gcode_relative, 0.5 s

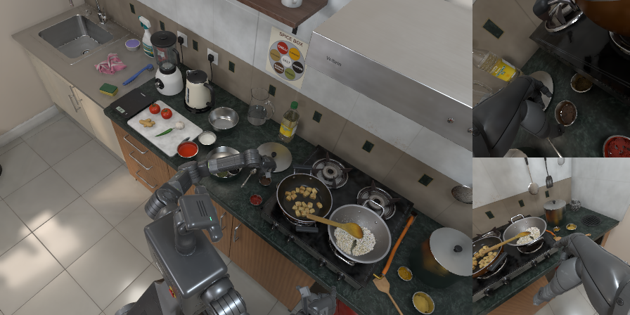R 301 -344 353, 40 58 -71, 82 -57 0, 72, tips 15 -12 123, 15 105 124, 6 44 75, -10 40 66, -22 39 60. L 584 229 91, -1 0 -100, -100 0 1, 41, tips 15 -8 125, 15 -85 126, 6 -43 74, -10 -40 66, -21 -39 59. Base. Camera -150 -412 1499, 38 46 -80, 81 -58 5

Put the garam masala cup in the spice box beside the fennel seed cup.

T1 G91 G1 X-0.3 Y0.3 Z0.2 A0.0 B0.0 C0.0 S72.1
T2 G91 G1 X1.2 Y-2.0 Z-0.2 A0.1 B-0.1 C-0.2 S40.8
